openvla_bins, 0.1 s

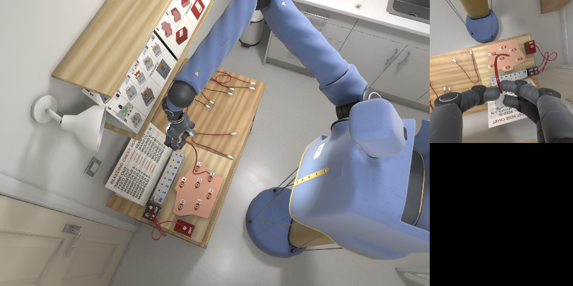R -141 -9 1191, 1 46 89, -63 69 -35, 1, tips 0 -14 157, 15 6 160, -15 13 161. Base. Camera 2438, 0 -38 -93

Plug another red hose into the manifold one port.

121 141 132 124 135 140 0 128 128 128 128 128 128 128 128 128 128 128 128
